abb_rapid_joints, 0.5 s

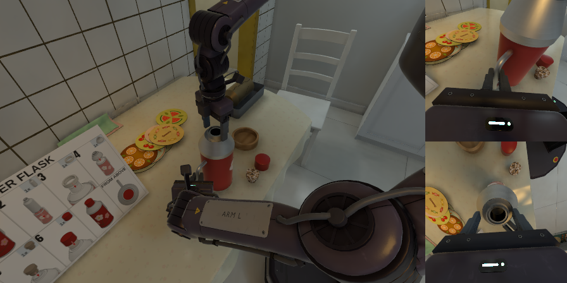R joints 87 17 -108 75 -72 2 98, 527 -73 255, -1 0 -100, -78 63 1, 72. L joints 49 17 -84 36 -30 42 -154, 570 17 127, 13 -87 -47, -99 -15 0, 11. Torso joints 911. Base. Camera 415 413 689, 17 -70 -70, -98 -20 -4
T_ROB_R: MoveAbsJ [87.1,16.7,-107.6,75.1,-71.6,2.2,98.0], vmax, fine, tool0;
T_ROB_R: g_MoveTo 72.0;
T_ROB_L: MoveAbsJ [49.2,17.4,-83.7,36.3,-30.0,41.6,-154.5], vmax, fine, tool0;
T_ROB_L: g_MoveTo 11.3;
Set_torso [911.1];
Set_base [0.0,0.0,0.0];

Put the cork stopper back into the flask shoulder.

T_ROB_R: MoveAbsJ [100.6,18.8,-116.8,95.1,-70.3,5.8,85.0], vmax, fine, tool0;
T_ROB_L: MoveAbsJ [49.1,17.7,-83.2,36.9,-30.4,41.1,-154.9], vmax, fine, tool0;
T_ROB_L: g_MoveTo 0.0;
Set_torso [909.7];
